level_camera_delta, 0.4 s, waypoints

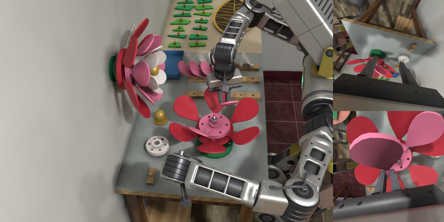R 119 871 942, 1 100 2, -99 1 -14, 13. L -27 871 647, 8 83 56, -99 0 15, 60. Base. Camera 1086, -7 69 72, 100 10 0

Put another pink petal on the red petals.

R480540448499473501497 L500500500500500500500 B500500500
